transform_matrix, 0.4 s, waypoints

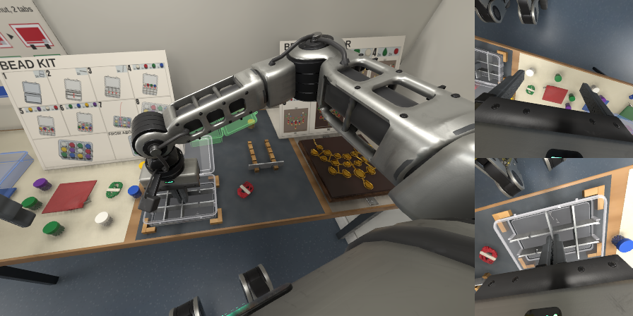R 369 10 29, 0 0 -100, 27 96 0, 2. L 350 283 172, 0 0 -100, 19 98 0, 110. Base. Head -23 49. Camera 112 -31 431, 61 -26 -75, -39 -92 0
right matrix: -0.964 0.266 0.000 0.369 0.266 0.964 0.001 0.010 0.001 0.001 -1.000 0.029; gripper: 0.002
left matrix: -0.981 0.195 -0.001 0.350 0.195 0.981 -0.002 0.283 0.000 -0.002 -1.000 0.172; gripper: 0.110
base: 0.000 0.000 0.000
head: -0.404 0.849

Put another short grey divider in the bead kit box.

right matrix: -0.964 0.265 0.000 0.369 0.265 0.964 0.002 0.010 0.000 0.002 -1.000 0.026; gripper: 0.000
left matrix: -0.981 0.194 0.001 0.350 0.194 0.981 -0.003 0.283 -0.001 -0.003 -1.000 0.172
